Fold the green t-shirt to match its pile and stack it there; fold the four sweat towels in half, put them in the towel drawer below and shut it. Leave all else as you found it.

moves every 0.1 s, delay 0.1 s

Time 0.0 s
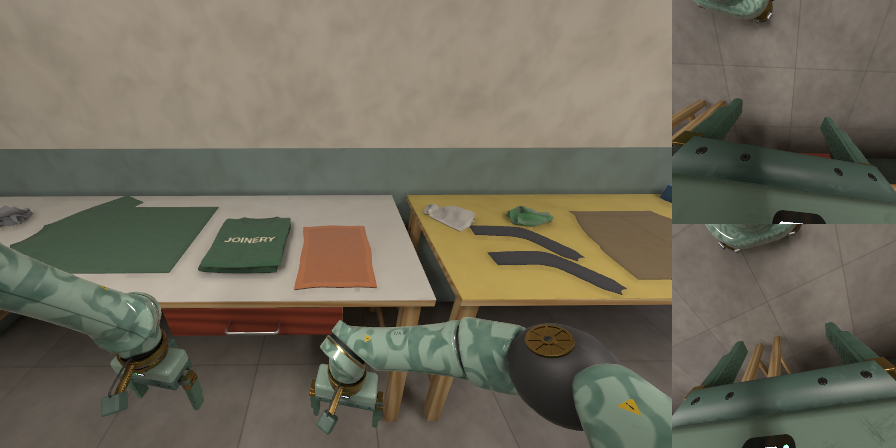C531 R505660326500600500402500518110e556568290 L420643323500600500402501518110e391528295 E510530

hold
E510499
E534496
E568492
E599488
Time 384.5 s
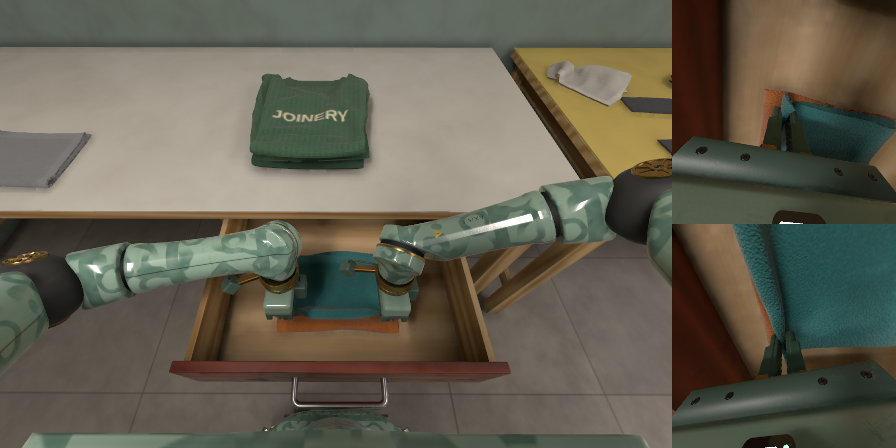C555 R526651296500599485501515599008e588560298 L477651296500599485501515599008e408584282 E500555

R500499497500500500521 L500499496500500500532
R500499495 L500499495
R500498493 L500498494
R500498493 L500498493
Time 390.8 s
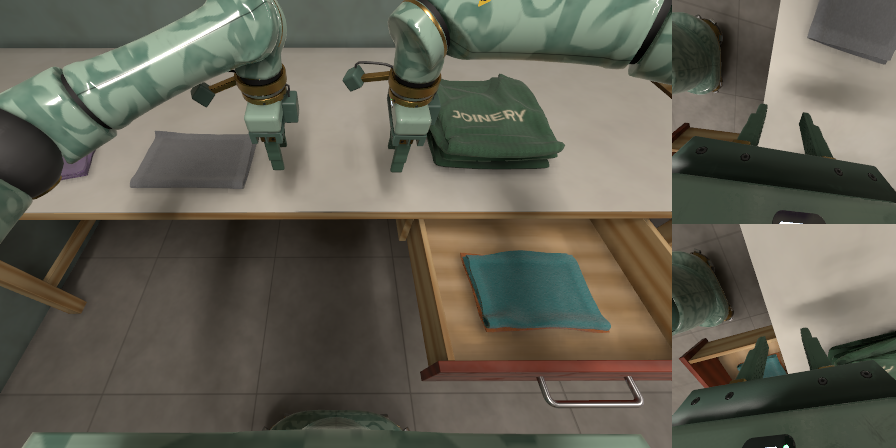C555 R527590349500600509501491600046e584522302 L476590349500600509501491600046e417547302 E500555

B500564500
B500562500
B499560499
B499557499
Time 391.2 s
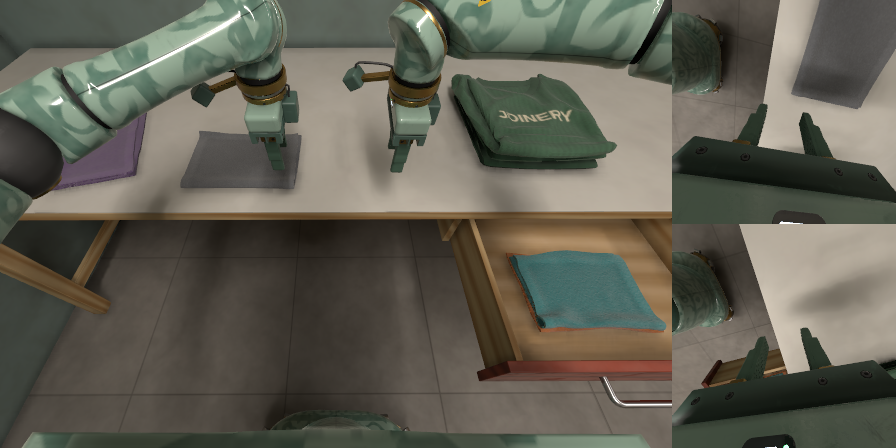C555 R527590349500600509501491600046e584522302 L476590349500600509501491600046e417547302 E500555

B500554500
B500551500
B500547500
B500543500
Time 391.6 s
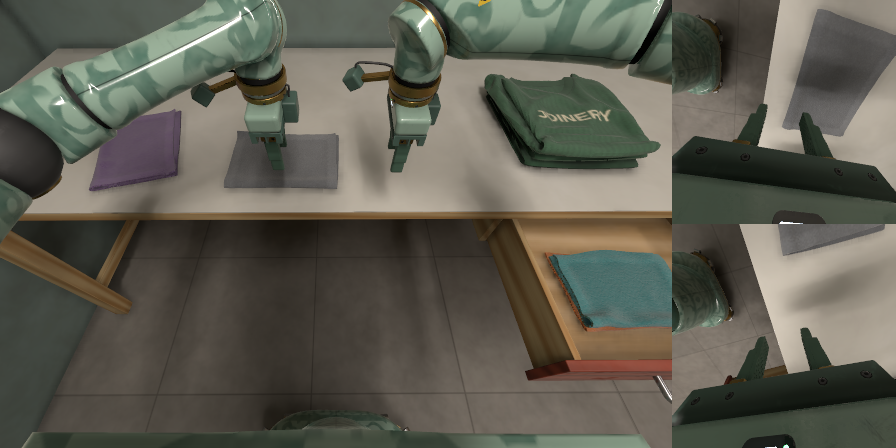C555 R527590349500600509501491600046e581522302 L476590349500600509501491600046e414547302 E500555

B500539499
B500535499
B500530500
B500525500
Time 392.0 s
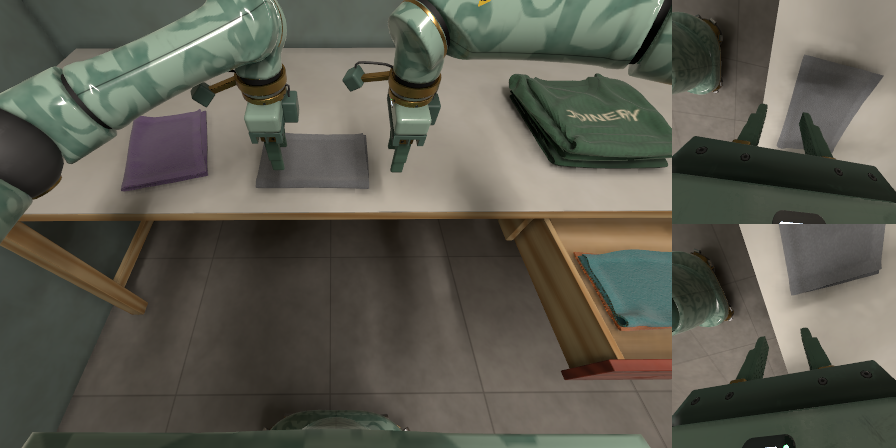C555 R527590349500600509501491600046e584522302 L476590349500600509501491600046e417547302 E500555

B500520500
B500515500
B500510500
hold
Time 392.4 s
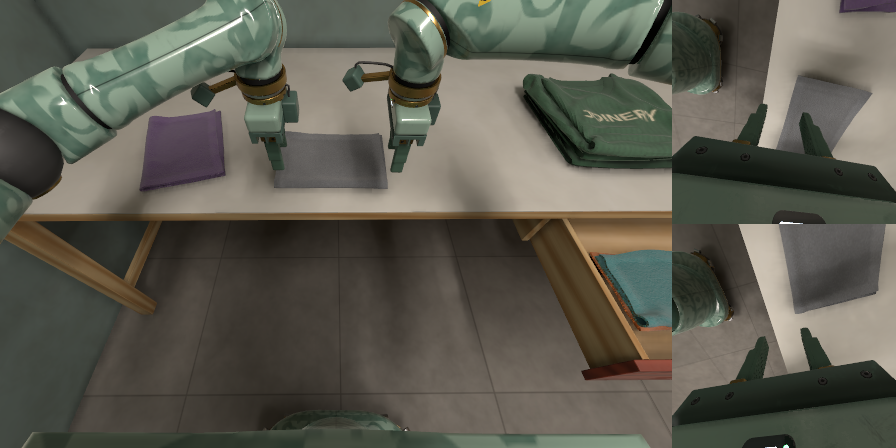C555 R527590349500600509501491600046e583522302 L476590349500600509501491600046e416547302 E500555

hold
hold
hold
hold
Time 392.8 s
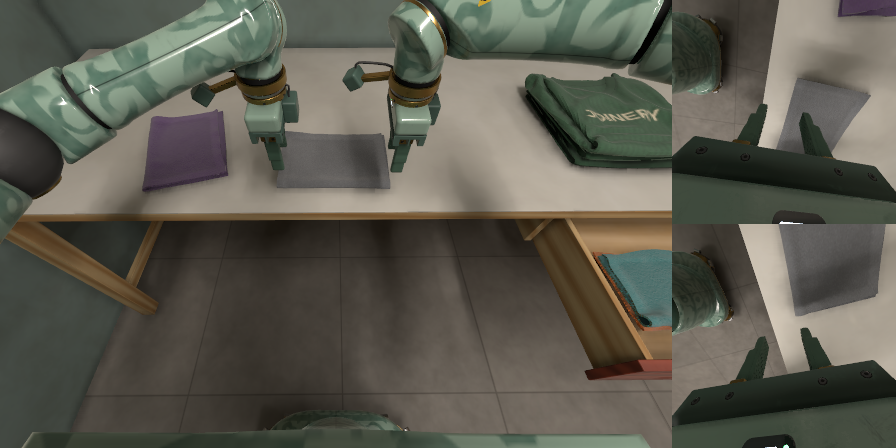C555 R527590349500600509501491600046e584522302 L476590349500600509501491600046e417547302 E500555

R498510506 L498510506
R497521512 L496521512
R496526515500499500500 L495526515
R496526515 L495525514501499500500
